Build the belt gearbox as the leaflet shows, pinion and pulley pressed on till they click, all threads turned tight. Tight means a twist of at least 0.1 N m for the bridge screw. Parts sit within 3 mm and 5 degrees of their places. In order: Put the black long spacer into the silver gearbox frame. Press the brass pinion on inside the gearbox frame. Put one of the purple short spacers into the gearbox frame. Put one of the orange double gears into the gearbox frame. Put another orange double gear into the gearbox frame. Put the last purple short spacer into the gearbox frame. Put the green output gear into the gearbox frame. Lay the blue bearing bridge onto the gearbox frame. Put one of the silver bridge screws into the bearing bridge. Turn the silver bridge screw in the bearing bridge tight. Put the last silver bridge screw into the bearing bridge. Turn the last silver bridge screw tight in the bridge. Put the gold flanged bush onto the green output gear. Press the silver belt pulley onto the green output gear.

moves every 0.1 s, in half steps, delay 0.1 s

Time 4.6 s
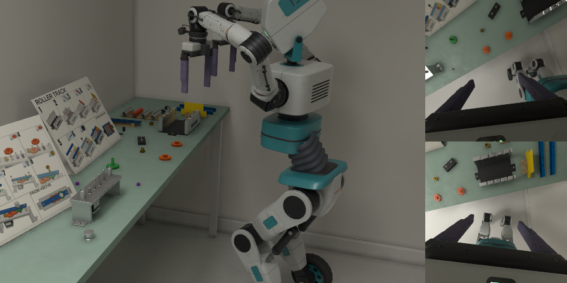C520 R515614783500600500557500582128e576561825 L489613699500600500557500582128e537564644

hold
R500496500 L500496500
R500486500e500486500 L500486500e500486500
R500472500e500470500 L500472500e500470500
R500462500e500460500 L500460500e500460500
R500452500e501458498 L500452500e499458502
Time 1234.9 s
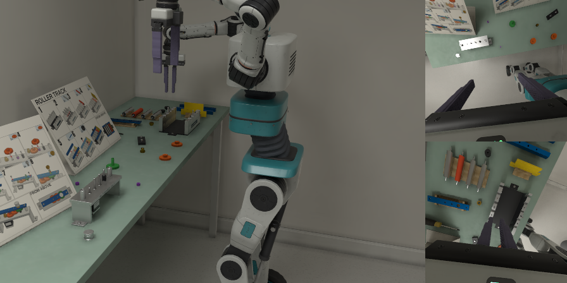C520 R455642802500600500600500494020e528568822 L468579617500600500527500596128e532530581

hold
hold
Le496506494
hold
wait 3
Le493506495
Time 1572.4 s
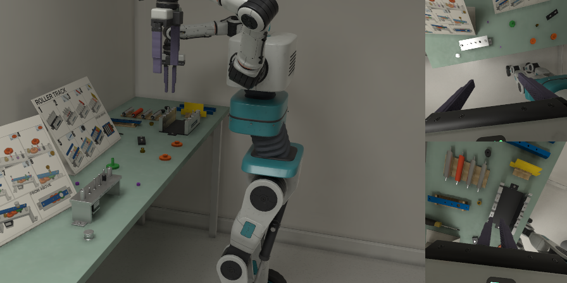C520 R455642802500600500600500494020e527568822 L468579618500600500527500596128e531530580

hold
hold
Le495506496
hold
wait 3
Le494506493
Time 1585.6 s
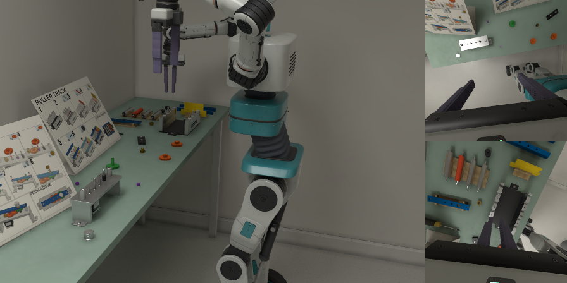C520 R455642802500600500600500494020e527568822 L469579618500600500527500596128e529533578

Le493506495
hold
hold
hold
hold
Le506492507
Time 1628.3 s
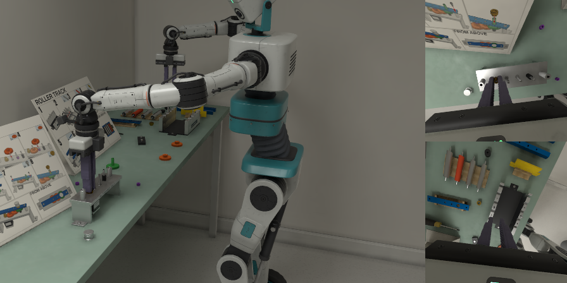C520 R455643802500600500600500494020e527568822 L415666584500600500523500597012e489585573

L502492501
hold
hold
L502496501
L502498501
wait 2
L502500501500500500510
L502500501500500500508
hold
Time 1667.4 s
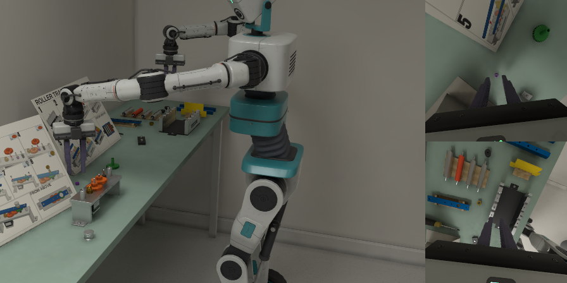C520 R455642802500600500600500494020e527569822 L392675634500600500590500544034e460590606

L500540500
L500534500500502500500
L500524500
hold
L500502500
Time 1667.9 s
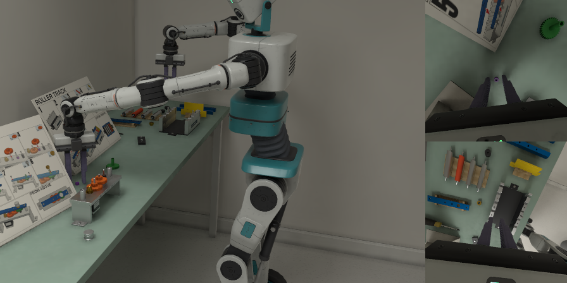C520 R455642802500600500600500494020e527569822 L392685634500600500590500543034e459595609

L500500500500500500466
hold
hold
hold
hold
hold
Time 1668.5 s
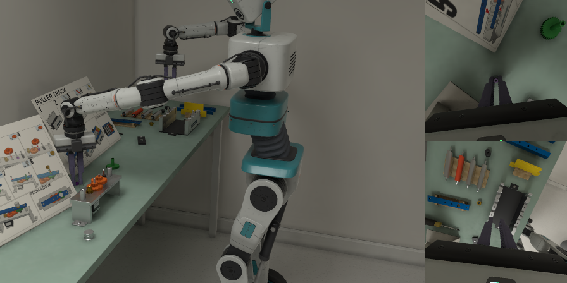C520 R455642802500600500600500494020e527569822 L392685634500600500590500543011e459596609

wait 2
L500484500
L501462498e503476486
L505436498e508462475
L513420494500504500500e511460466
L528416487501506498500e520458454
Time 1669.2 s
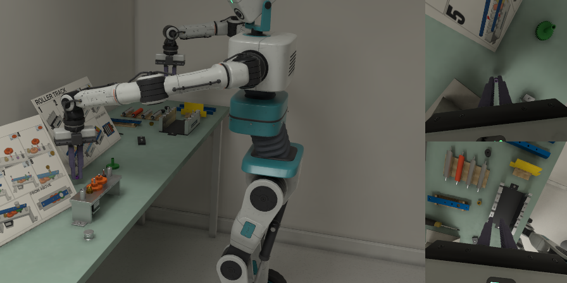C520 R455642802500600500600500494020e527569822 L392677634500600500590500543011e460591606

L545420479501506498500
L562436473501506498500
L573452466501506498500
L576462454501508498500
L570468441499508497500
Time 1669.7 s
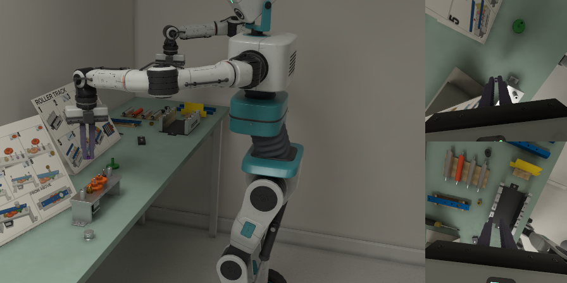C520 R455642802500600500600500494020e527569822 L406657628499600500593501537011e470582588

L552474426499506497500
L533480414501506496500
L514488409501506498500
L500494406498506499500
L495506414498506499500
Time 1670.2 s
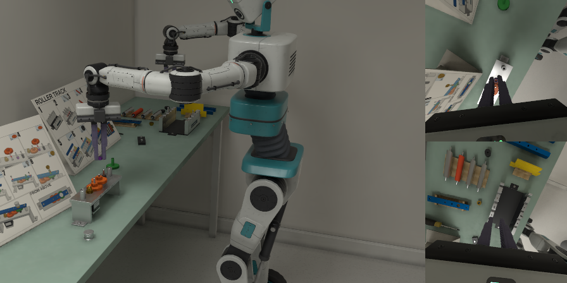C520 R455642802500600500600500494020e528569822 L418650607500600501595500531011e486581574

L495518429
L497524458
L499522487
L500514500
hold
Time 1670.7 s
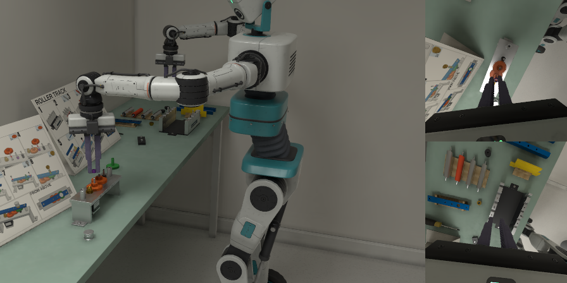C520 R455642802500600500600500494020e528569822 L418655592500600500596500528011e490582572

L500500500
hold
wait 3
L500508500500502500500
L500516500e498496499
L500518500
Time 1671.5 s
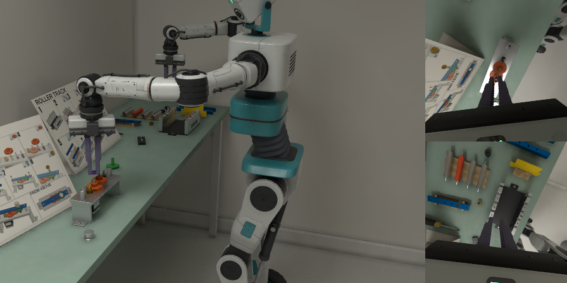C520 R455642802500600500600500494020e527569822 L418656592500600500596500528011e490583572

L500514500
L500508500
hold
hold
L500510500
L500520500
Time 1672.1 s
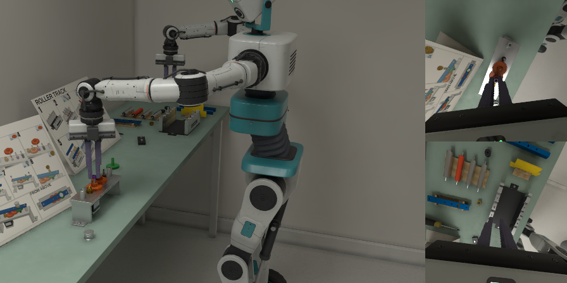C520 R455642802500600500600500494020e527568822 L418659592500600500596500528011e489582572

L500526500
L500516500
L500506500
hold
hold
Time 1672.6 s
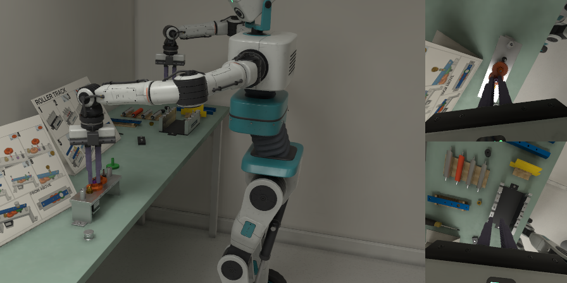C520 R455642802500600500600500494020e527568822 L418663591500600500596500528011e489583572

L500502500500500500510
L500502500500500500508
hold
hold
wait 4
L500482500
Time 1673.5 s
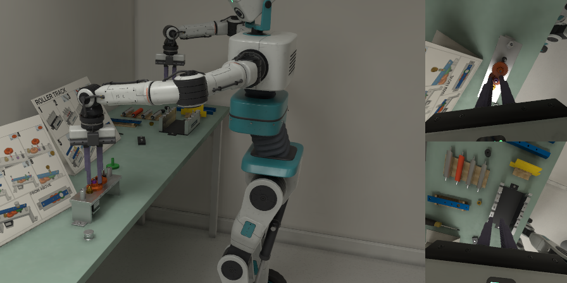C520 R455642802500600500600500494020e527568822 L418663592500600500596500528019e489583572

L499464504500500500515
L489452522
L482450542500498500500
L470464566500496500500
Re500502500 L462482582e446488541
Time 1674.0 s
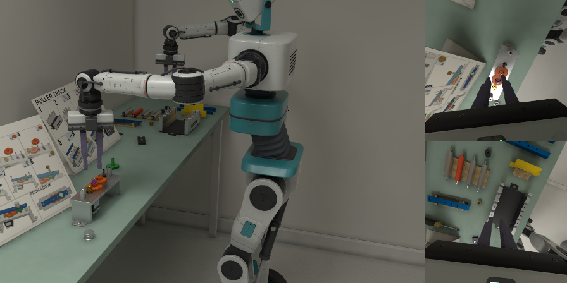C520 R455642802500600500600500494020e527568822 L415652598499600500596501529034e487582573

L459494589501496498500e440490550
L461500590e446494552
L468508593500496500500
L475510593499496502500
L485516595500496500500
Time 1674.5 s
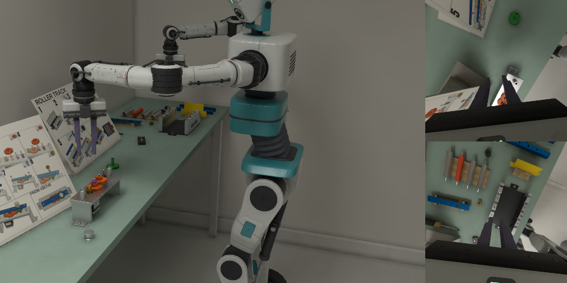C520 R455642802500600500600500494020e527568822 L404652623500600500595500532034e472580587

L493518596502496501500
L504522596501496503500e473504543
L513524593500496500500e478502541
L523526590502496501500e479506537
L528530588502496501500
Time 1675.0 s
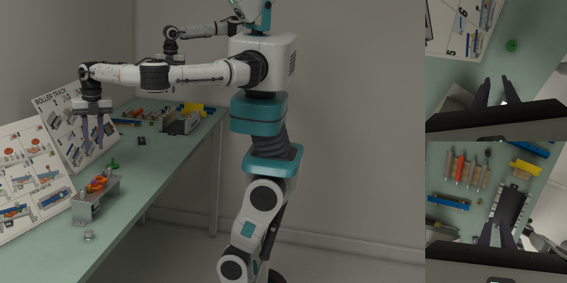C520 R455643802500600500600500494020e527568822 L405658650500600500593500536034e462581601

L531532587500496500500
L531534585500496500500
L529538575
L523540563502498501500
L514534535
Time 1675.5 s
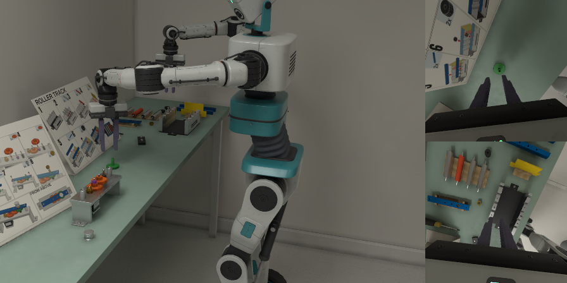C520 R455642802500600500600500494020e527569822 L413668673500600500592500539034e457586612

L506526513e495506513
L501514503
hold
hold
hold
hold
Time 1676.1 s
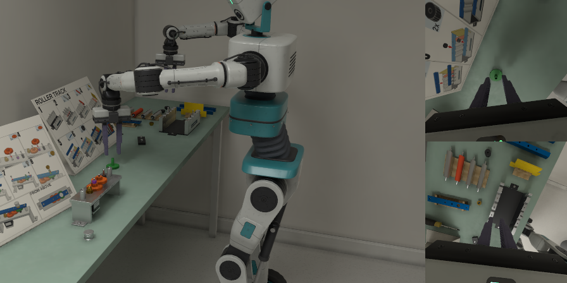C520 R455642802500600500600500494020e528569822 L414672676500600500592500540034e456588615

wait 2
L499514497
L499526497499498497500
L498534499
L500536500
L500532500
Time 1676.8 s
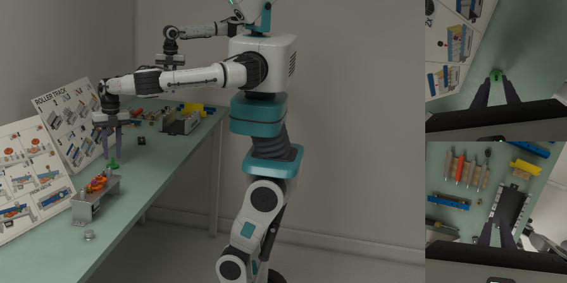C520 R455642802500600500600500494020e528569822 L414677676501600500592499540034e456590617

L500524500
L500514500
hold
hold
L500500500499500502466
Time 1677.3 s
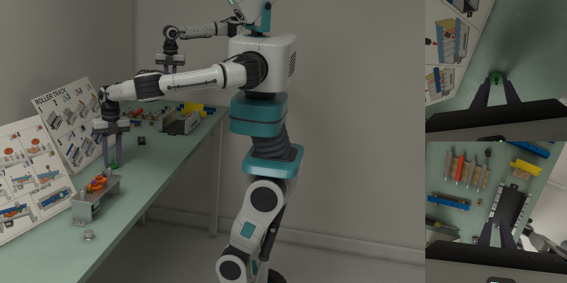C520 R455642802500600500600500494020e528569822 L414683676501600500592499540034e456593618

hold
hold
L500498500
hold
hold
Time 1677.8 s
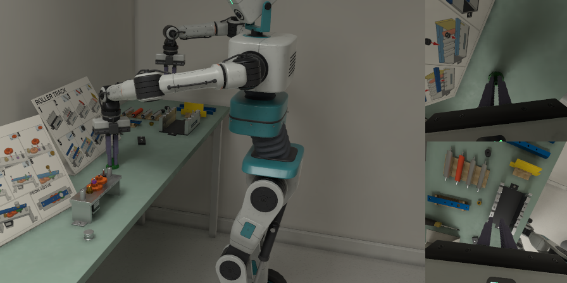C520 R455642802500600500600500494020e528569822 L414682676500600499592500540010e456593618

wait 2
L501482498
L499464491500498500500
L495446468501492498500
L493436441501484498500e516464448
L491432428500478500500e520460441
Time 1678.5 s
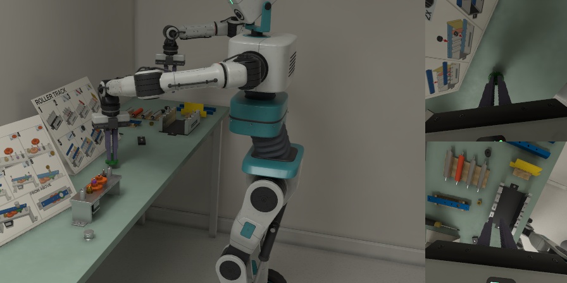C520 R455642802500600500600500494020e528569822 L414675672500600500590500543010e457590614

L494436422500476500500
L496444417501476498500
L499454409499474497500
L503462405498472499500
L507468404498472499500
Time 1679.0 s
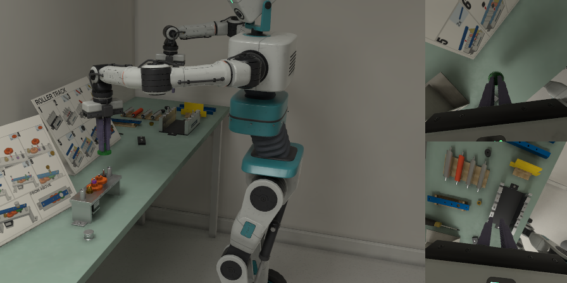C520 R455643802500600500600500494020e527569822 L412658650500600500578500562010e464582596

L512470404498472499500
L516474403500472500500e549490446
L522476404500474500500e553490447
L525482407501476498500
L528492412499480497500
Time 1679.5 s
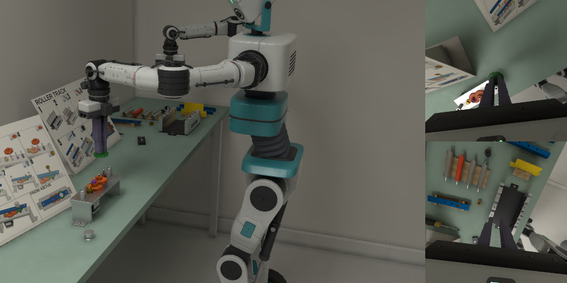C520 R455642802500600500600500494020e528569822 L416650623500600500558500581010e478580580

L527502425498484499500
L515514455
L504522484500496500500
L501516498
L500506500
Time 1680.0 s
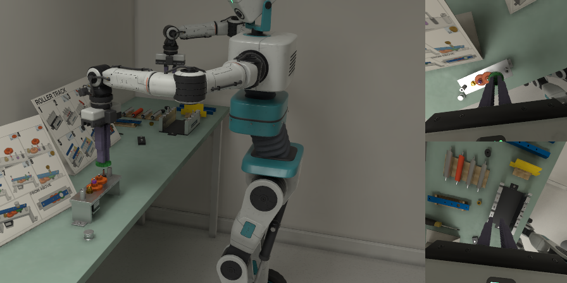C520 R455642802500600500600500494020e528569822 L421652607500600501548499588010e488581573

hold
hold
hold
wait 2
L500508500500504500500
L501514503500506500500
